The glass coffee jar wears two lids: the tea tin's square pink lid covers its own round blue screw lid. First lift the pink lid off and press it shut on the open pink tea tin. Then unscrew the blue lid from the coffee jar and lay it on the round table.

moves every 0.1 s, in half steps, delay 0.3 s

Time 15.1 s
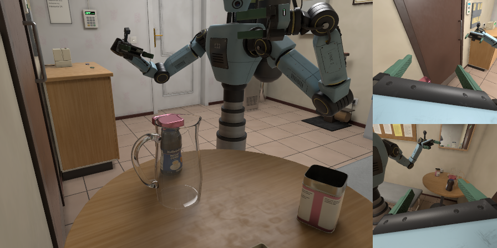C520 R448517540563506422428467439110e460554627 L534494442402507520521541589110e620551458

hold
L488512494504496494500
L470530487509490484500
R500500500 L449548480515482473500
L433564474521474467500
L425574469525468465500
L425576467525466463500
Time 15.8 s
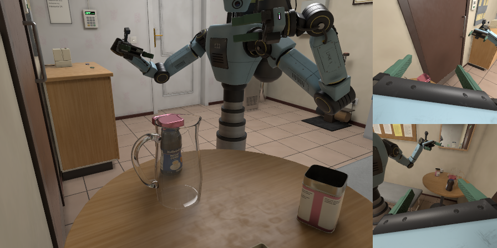C520 R448517540563506422428467439110e460554627 L529498440402514515520535592110e621550458

L445556476517474473500e491446468
L476524491e479492485
L496504498500496498500e474528497
Le470538499
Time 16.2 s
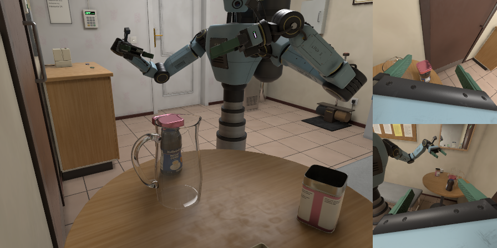C520 R448517540563506422428467439110e460554627 L513514434408539499505515599110e623537452

Le466540499
Le462540499
Le458540502
Le454540502
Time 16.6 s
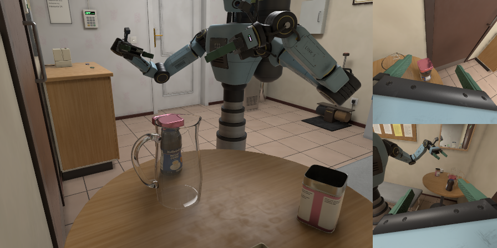C520 R448517540563506422428467439110e460554627 L512515433409541496502514599110e618540450

Le452538504
Le448538504
Le444538506
Le440534506
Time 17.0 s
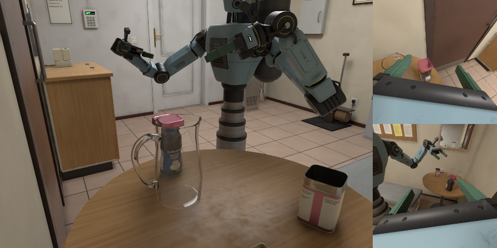C520 R448517540563506422428467439110e460554627 L512515433409541496502514599110e609549450

L494504498502498498500e442526506
L470530487509484486500e452510498
L443560472515470475500e400522508
L429572467519462471500e335540532
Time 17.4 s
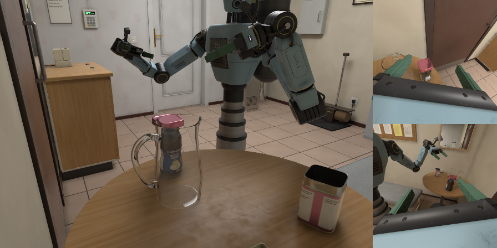C520 R448517540563506422428467439110e460554627 L512515433409541496502514599110e597557452

L423572469519458471500e324534550
L427570473517456471500e354516557
L435566472515456473500e384506556
L447554478511464480500e418500547
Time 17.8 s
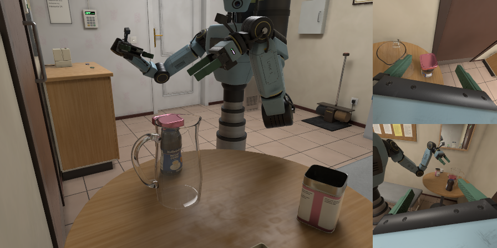C520 R448517540563506422428467439110e460554627 L499528428420557482481503598110e574563455

L463538485505474486500e445500536
L484520491502486492500e467500523
L494510494500494498500e481500515
hold
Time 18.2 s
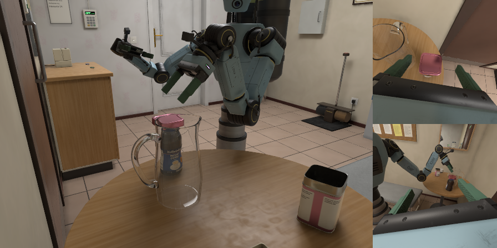C520 R448517540563506422428467439110e460554627 L486541423438572469454499589110e548565467

hold
L500500500
hold
hold
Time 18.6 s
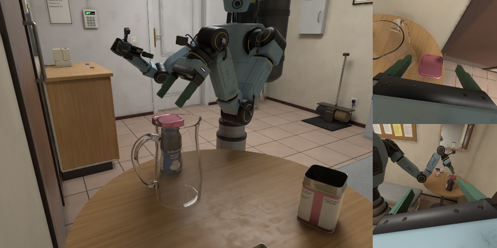C520 R448517540563506422428467439110e460554627 L484543422441574466450500587110e543565471

L498522496500498500497e495510518
L494544492500498500495e491520536
L492556490e486522547
L492556490500498500500e482520551
L492554490e484516549
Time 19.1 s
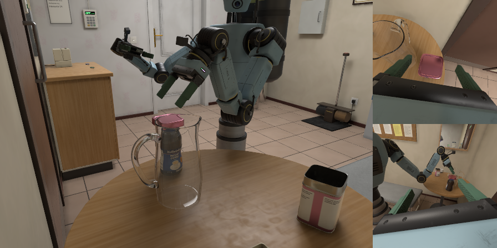C520 R448517540563506422428467439110e460554627 L484545421441574466450500587107e543566472

L494544492500498500500e487510538
L498526496e493506522
L500510498
hold
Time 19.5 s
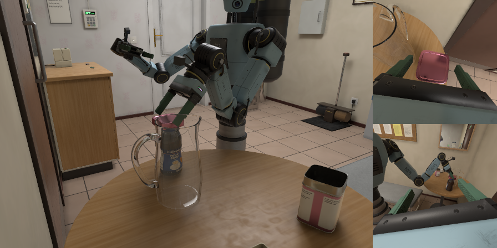C520 R448517540563506422428467439110e460554627 L482557419442574466449500586105e540570483

L500500500500498500471
hold
hold
hold
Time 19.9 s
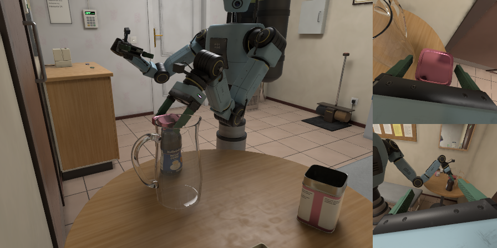C520 R448517540563506422428467439110e460554627 L482560419442574465449500586105e539571485

hold
hold
L500474500500500500494e474482503
L504450498e450466506
L530450493500498500500e460468499
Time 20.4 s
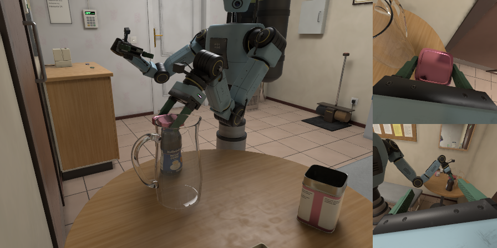C520 R448517540563506422428467439110e460554627 L482560419442574465448500585081e539571486

L562468486500496498500e491486486
L587488477500494498500e519504477
L599504474500492500500e533516477
L603512472500492500500e539518479
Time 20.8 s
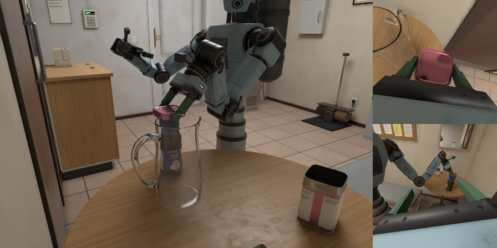C520 R448517541563506422428467439110e460554627 L485552418442574465447500585081e532566486

L603514472500492500500e547518474
L603514470502490498500e585528461
L603514470502490498500e608530454
L601514464500492500500e593520465
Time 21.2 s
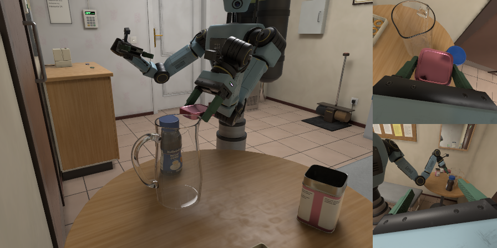C520 R448517540563506422428467439110e460554627 L505552413444574462443500582081e538568482

L599514460500492500500e565508476
L594512455500492500500e561502476
L594512449500492500500e561498474
L592514443500490500500e553492474
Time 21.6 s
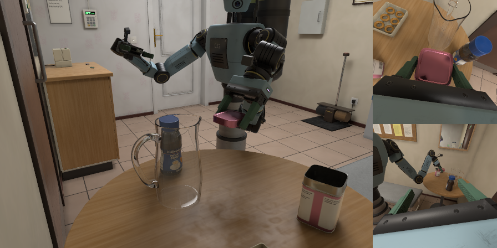C520 R448517540563506422428467439110e460554627 L528555406448574458438500578081e557574473

L588514439500490500500
L586512437498490498500
L588512437498490498500
L586512439500492500500
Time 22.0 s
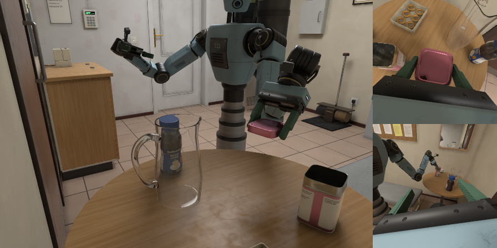C520 R448517540563506422428467439110e460554627 L549558394450574455433499574081e570573467

L580512443500492500500
L562510456498492500500e535484481
L541506470
L521502483
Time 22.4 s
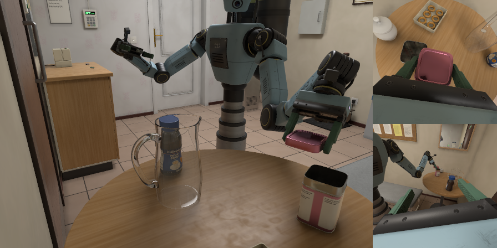C520 R448517540563506422428467439110e460554627 L567560380453574452428499570081e578569461

L508502494500498498500
hold
L500500500
hold
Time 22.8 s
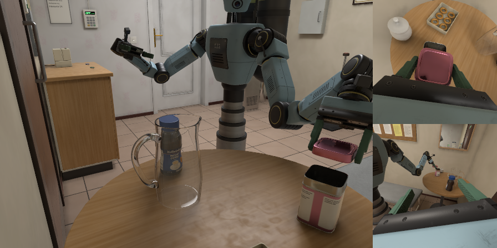C520 R448517540563506422428467439110e460554627 L577562373454574450426500567081e584566457

hold
hold
L483504481
L467510461500498500500
L462520455
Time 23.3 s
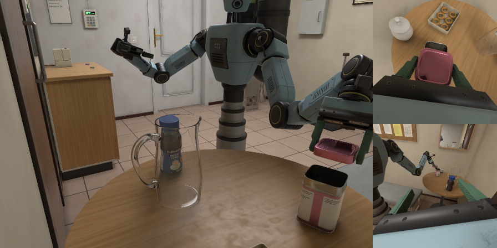C520 R448517540563506422428467439110e460554627 L578562373455574450425500567081e584566457

L467528461500498500500
L479528477
L494526492498498500500
L500522500
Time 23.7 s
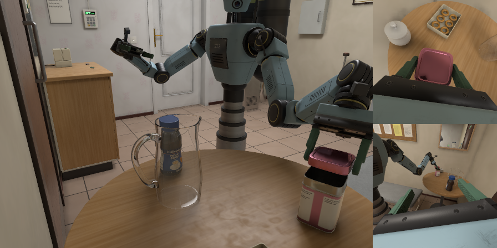C520 R448517540563506422428467439110e460554627 L571565365456574450425500566081e582563455

L500518502
L500514500
L500514500
hold
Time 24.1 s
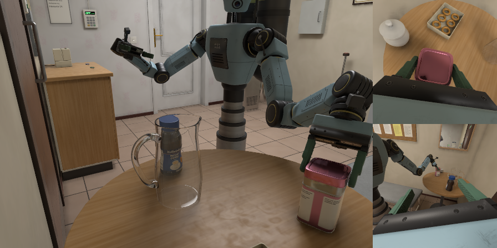C520 R448517541563506422428467439110e460554627 L570570363456573448424501565081e580564456

hold
L500496500
L500482504
L498488502
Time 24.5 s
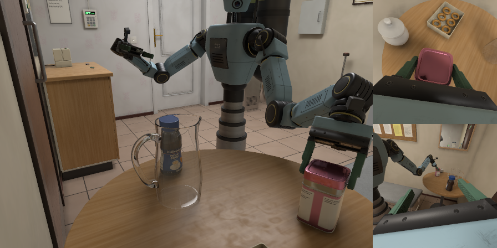C520 R448517540563506422428467439110e460554627 L570571363456574449424501565081e580565456

L498502500
L500510500
L500512500
L500508500
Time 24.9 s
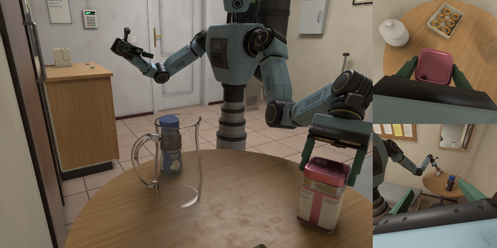C520 R448517540563506422428467439110e460554627 L569569364457574448424501565081e580565456

hold
hold
hold
L500502500
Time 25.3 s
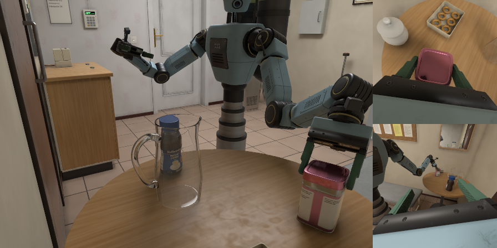C520 R448517540563506422428467439110e460554627 L569571364456574448424501565081e580565457

L500508500
L500512500
L500512500
L500510500
L500512500
L500518500
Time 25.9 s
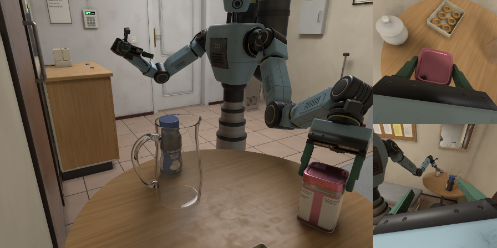C520 R448517540563506422428467439110e460554627 L569573364456574448424501565081e580566457

L500522500e508506506
L500526500
L500530500
L500536500
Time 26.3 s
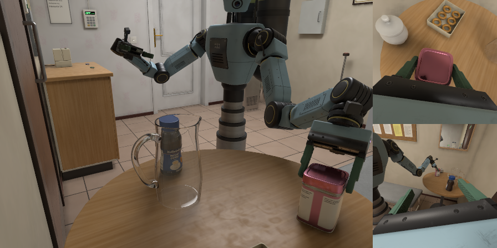C520 R448517541563506422428467439110e460554627 L569573364456573448424501565081e579566458

L500504498502500498500
L500504500504500498500
hold
hold
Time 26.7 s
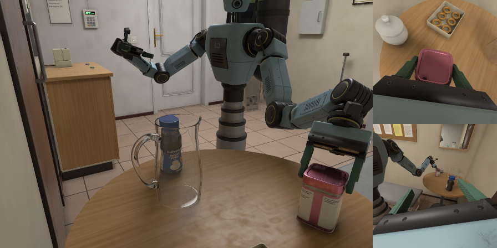C520 R448517541563506422428467439110e460554627 L569573363455572447424501565081e580566458

hold
hold
L500500500500500500500
hold
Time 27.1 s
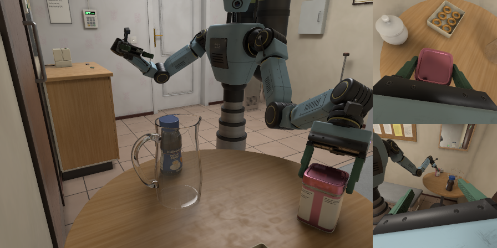C520 R448517540563506422428467439110e460554627 L569573363456573447424501565081e580566458

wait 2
R502502496 L500502500502500498521
R504506490502502500500
R507508486502502498500 L500502502502500498500
R509508486502502498500 L500494502
R509510482502504498500 L502472502
R509512480502506498500 L502450506500504498500
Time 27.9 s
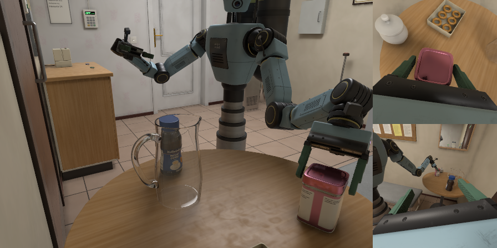C520 R448518539562507422427467440110e460554627 L569574363456573448424501565098e580566458

R511514476502506498500 L491444516493520486500
R511514474502504496500 L477450527483536471500
R511516472504506496500 L467464531476550459500
R513518472504506498500 L461478531474560453500
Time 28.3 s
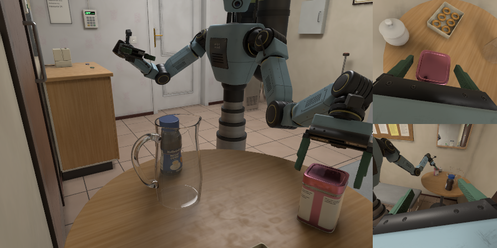C520 R451520535560507420425469441110e461556626 L570568364457574449425501566102e580564456

R515516471504506498500 L461486531474566453500e542496500
R513516472504506496500 L461488533474568453500
R513516472502506496500 L461486533474568455500
R513516472502506496500 L461486533476570455500
